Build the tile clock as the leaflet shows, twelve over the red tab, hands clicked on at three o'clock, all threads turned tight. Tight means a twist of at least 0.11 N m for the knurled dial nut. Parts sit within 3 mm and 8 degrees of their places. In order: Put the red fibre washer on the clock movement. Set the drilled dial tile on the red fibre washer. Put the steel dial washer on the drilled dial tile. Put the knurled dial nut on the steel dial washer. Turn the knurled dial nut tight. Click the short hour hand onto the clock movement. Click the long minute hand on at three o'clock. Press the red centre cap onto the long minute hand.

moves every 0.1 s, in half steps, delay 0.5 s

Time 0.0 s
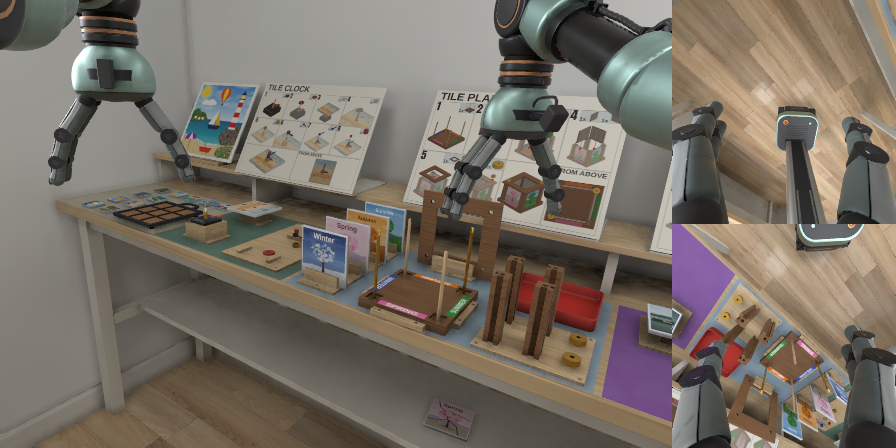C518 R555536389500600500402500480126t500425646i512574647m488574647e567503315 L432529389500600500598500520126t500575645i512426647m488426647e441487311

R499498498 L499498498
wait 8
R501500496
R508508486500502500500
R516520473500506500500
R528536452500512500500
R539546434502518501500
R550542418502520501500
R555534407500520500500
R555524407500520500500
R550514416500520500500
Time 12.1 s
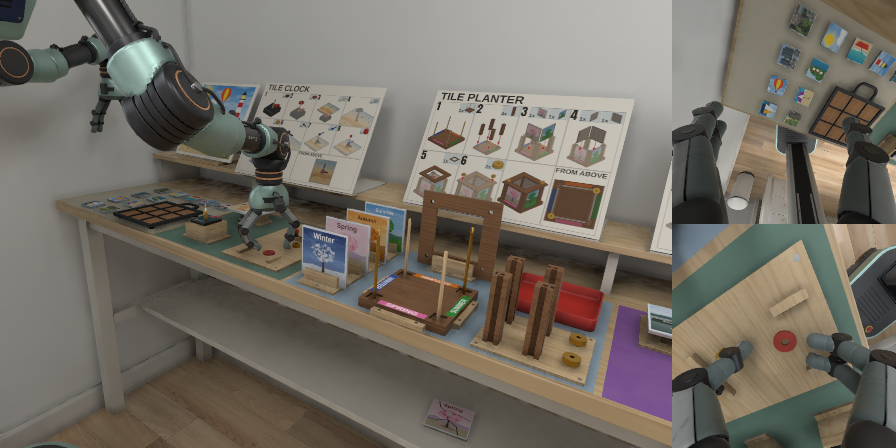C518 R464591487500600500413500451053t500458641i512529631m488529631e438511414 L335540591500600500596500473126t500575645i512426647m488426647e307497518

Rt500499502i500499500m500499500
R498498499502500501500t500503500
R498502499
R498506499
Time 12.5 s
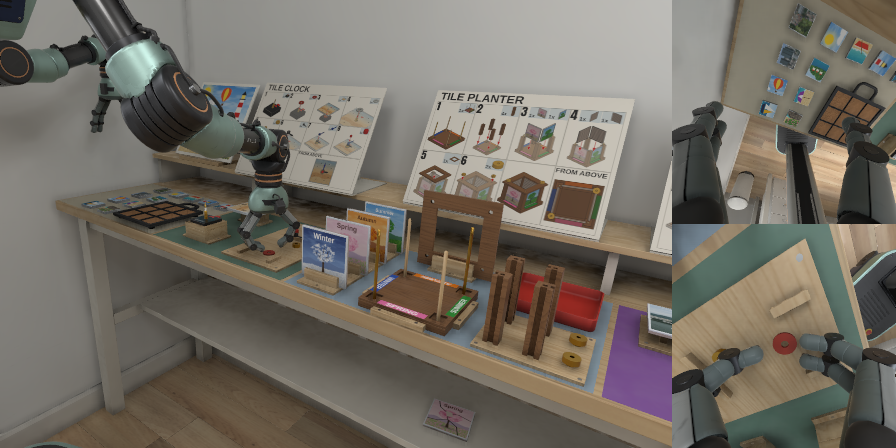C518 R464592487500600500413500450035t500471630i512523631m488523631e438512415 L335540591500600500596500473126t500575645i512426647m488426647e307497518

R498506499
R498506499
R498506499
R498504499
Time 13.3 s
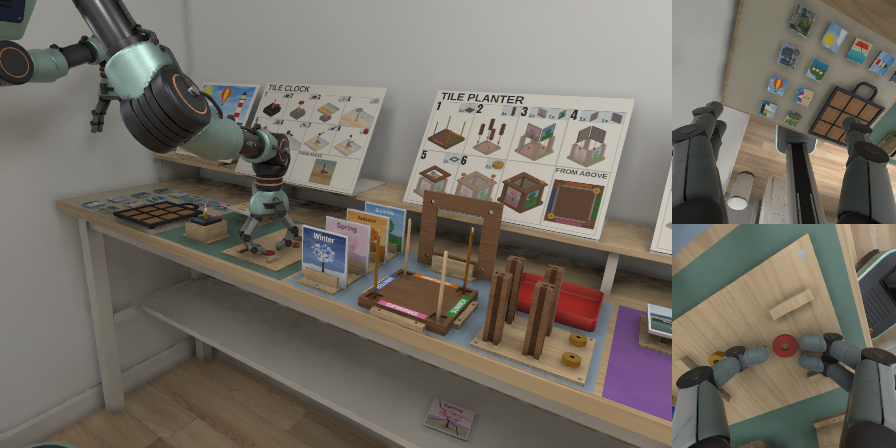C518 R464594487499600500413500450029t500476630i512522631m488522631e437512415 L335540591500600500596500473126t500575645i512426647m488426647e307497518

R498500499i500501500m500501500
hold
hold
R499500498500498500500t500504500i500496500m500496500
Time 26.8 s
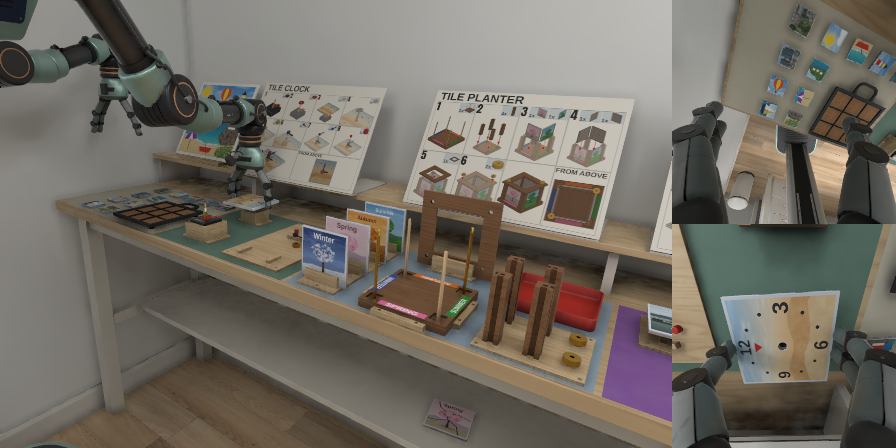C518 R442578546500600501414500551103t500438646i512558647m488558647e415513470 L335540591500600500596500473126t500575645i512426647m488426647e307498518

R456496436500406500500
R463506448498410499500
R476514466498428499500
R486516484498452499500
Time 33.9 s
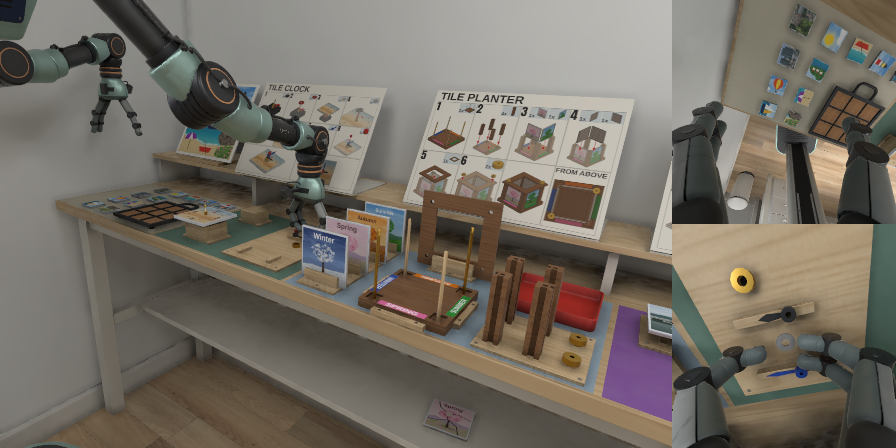C518 R484592516500600500430500571029t500475629i512521631m488521631e439508455 L335540591500600500596500473126t500575645i512426647m488426647e307498518

R496496499
hold
R496496499
hold
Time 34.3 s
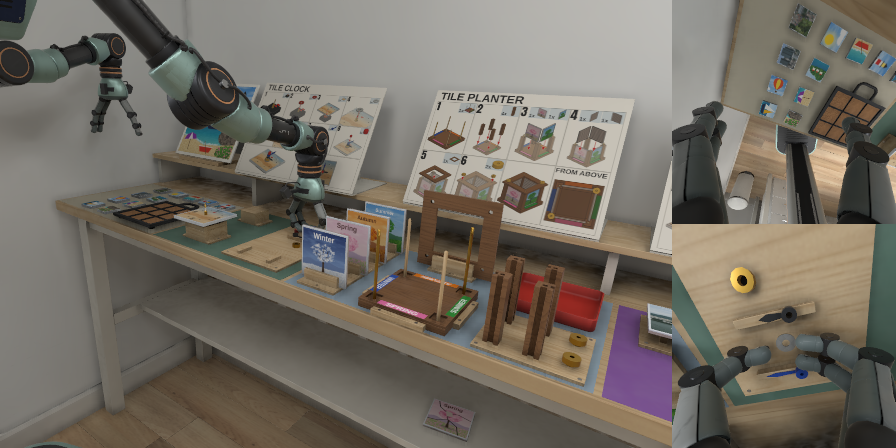C518 R484592516500600500430500571022t500479629i512518630m488518630e439508455 L335540591500600500596500473126t500575645i512426647m488426647e307498518

hold
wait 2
R497500497
R497504497499498502500
R499506498
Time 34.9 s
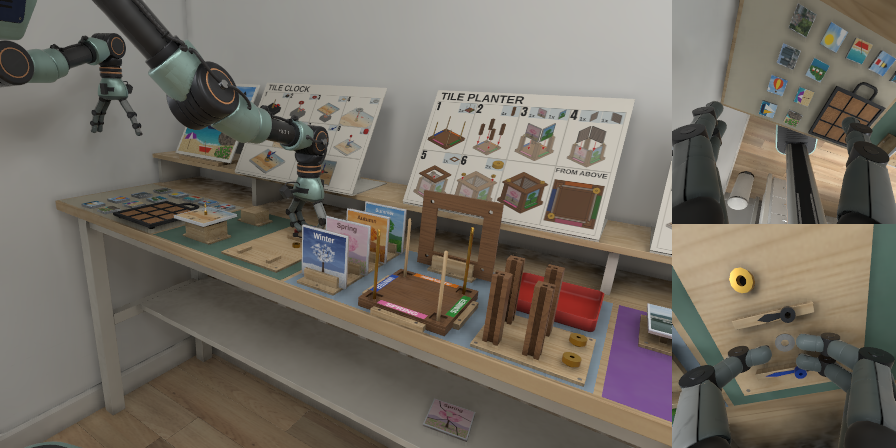C518 R484592517500600500430500571024t500479629i512520631m488520631e439508455 L335540591500600500596500473126t500575645i512426647m488426647e307498518

R498504499500500500500
R498504499
R497504497
R497504497
R497504497
hold
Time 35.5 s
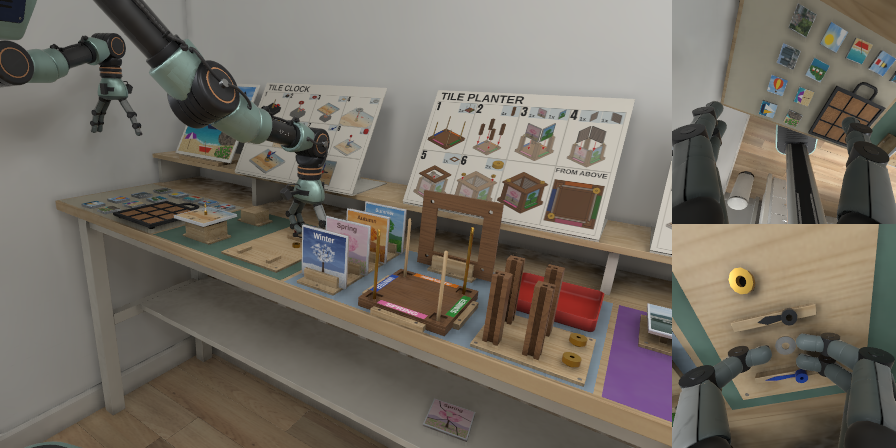C518 R484594516499600500429500570024t500479629i512520631m488520631e439508456 L335540591500600500596500473126t500575645i512426647m488426647e307498518

hold
Rm500501500
R496500499
hold
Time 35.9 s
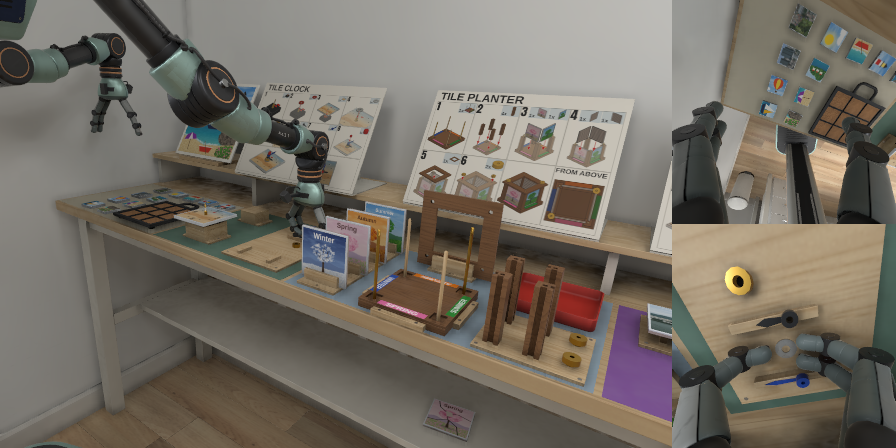C518 R484595516499600500429500571024t500479629i512520631m488520631e439508457 L335540591500600500596500473126t500575645i512426647m488426647e307498518

Ri500501500
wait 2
Rt500505500i500496500m500496500
R499500498500498500500
Ri500495500m500495500
R497498497500502500500t500503501i500496501m500496501
Ri500496501m500496501
Rt500503500i500495500m500495500
Rt500499499i500499499m500499499 L499498498
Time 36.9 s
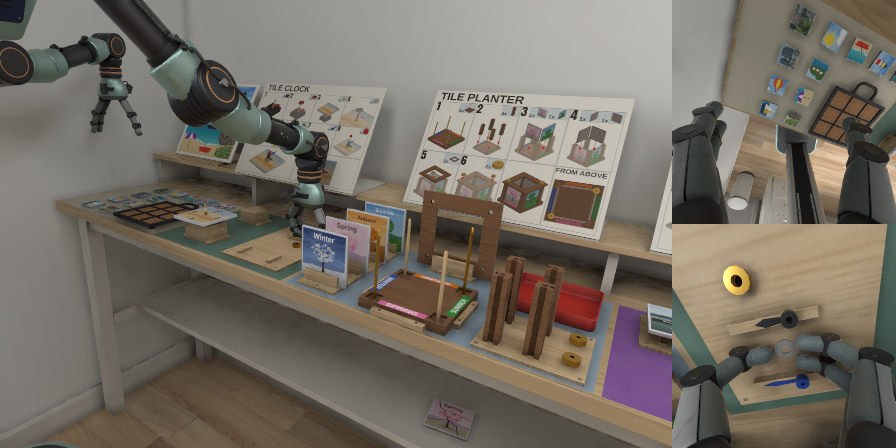C518 R484595516500600500429500571020t500481629i512519630m488518630e439507458 L335540591500600500596500473126t500575645i512426647m488426647e307498518

Rt500502498i500498498m500498498
Rt500504497i500497498m500497498
R499500498
Rt500505497i500496498m500496498
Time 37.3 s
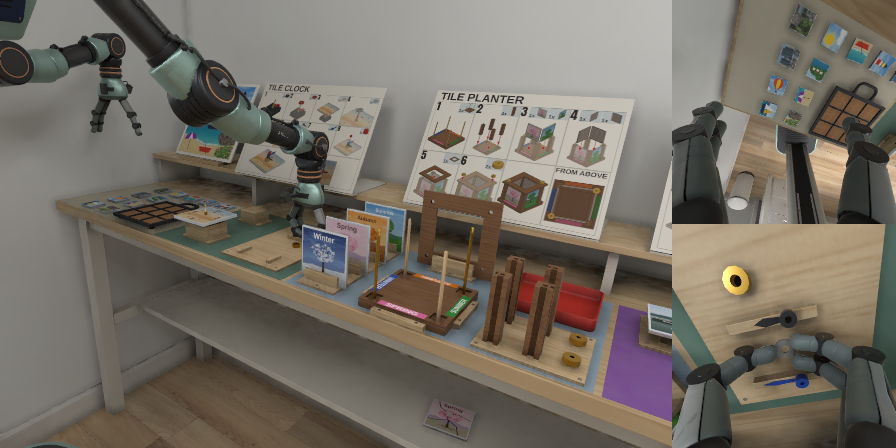C518 R484595516500600500429500571013t500484630i512515631m488514631e439507457 L335540591500600500596500473126t500575645i512426647m488426647e307498518

hold
R497496497
R494486498t500505498
R486470498
R465452499
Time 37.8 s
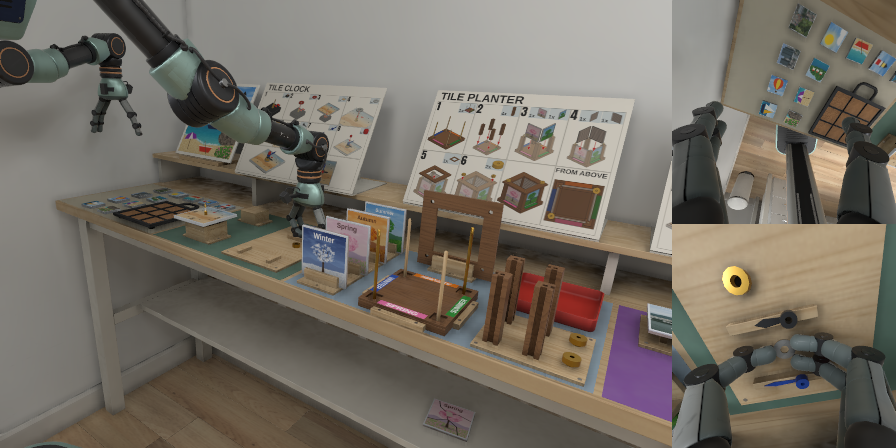C518 R484595516500600500429500571013t500484629i512514630m488514630e439507458 L335540591500600500596500473126t500575645i512426647m488426647e307498518

R439442495
R414442495
R397446496
R391454496
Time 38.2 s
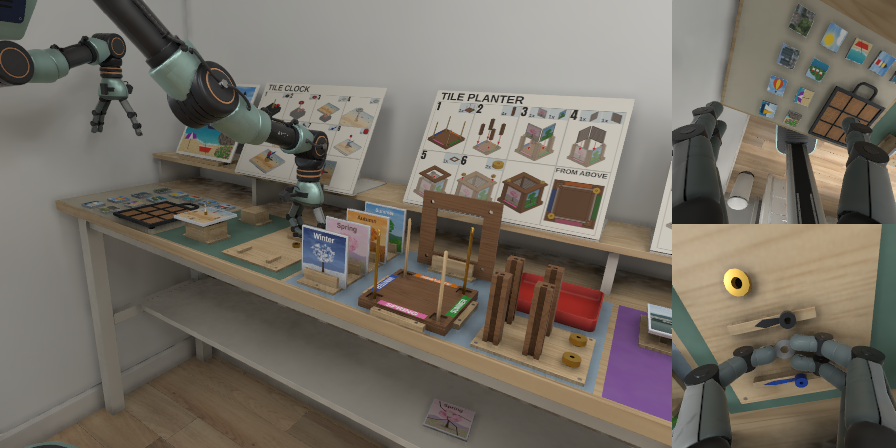C518 R483594516500600500429500571013t500484629i512514630m488514630e439508457 L335540591500600500596500473126t500575645i512426647m488426647e307498518

R387460497
R385466497
R385470497
R389474496
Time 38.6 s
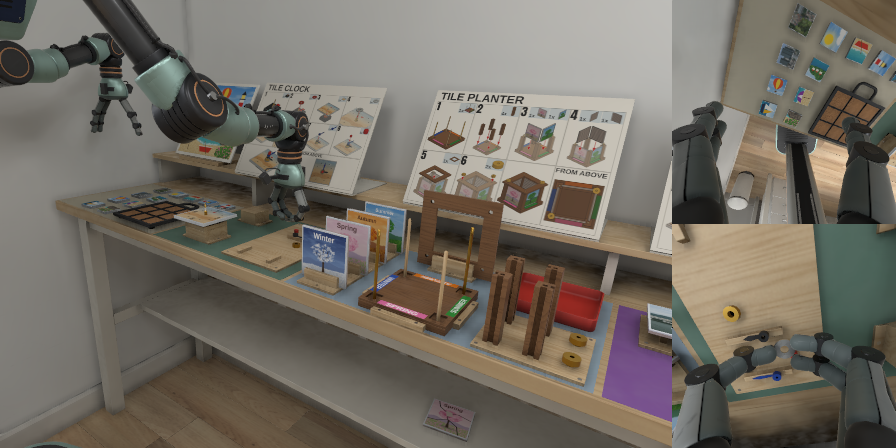C518 R470583516500600500429500571013t500484630i512514630m488514630e436513446 L335540591500600500596500473126t500575645i512426647m488426647e307498518

R397480496
R414488497
R432496498
R455500498
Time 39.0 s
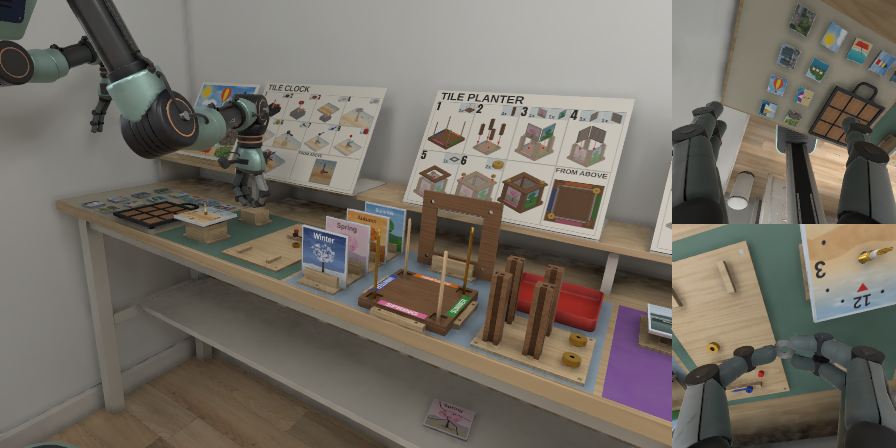C518 R446575515500600500429500571013t500484630i512514630m488514630e425520439 L335540591500600500596500473126t500575645i512426647m488426647e307497518

R471506498
R488506499
R494504498
hold
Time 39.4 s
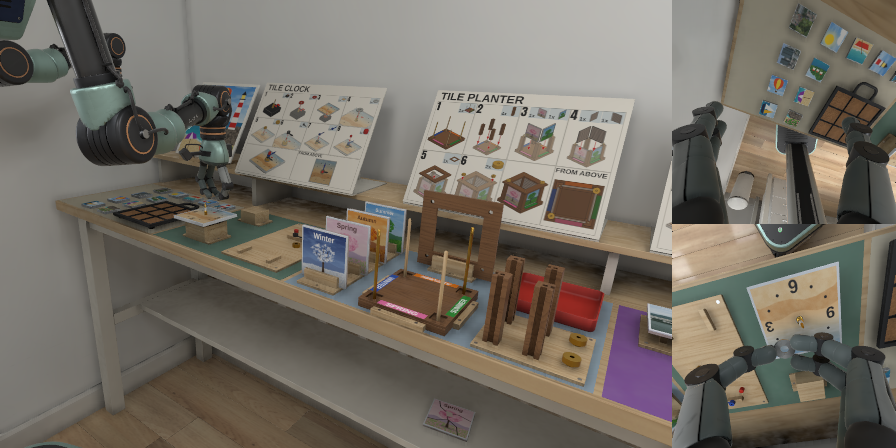C518 R426572515500600500430500571013t500484630i512514630m488514630e407525438 L335540591500600500596500473126t500575645i512426647m488426647e307497518

hold
hold
hold
hold
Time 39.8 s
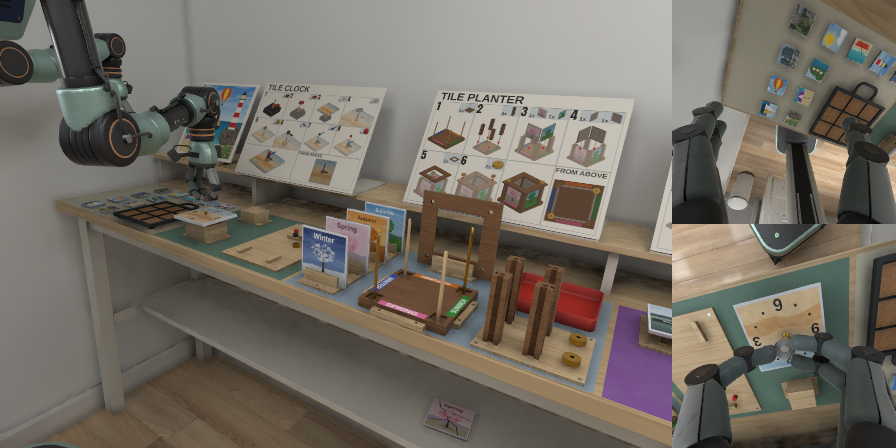C518 R420573515500600500429500571013t500484630i512514630m488514630e400526439 L335540591500600500596500473126t500575645i512426647m488426647e307497518

R502500499
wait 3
R496498499
R496500501
R496504501
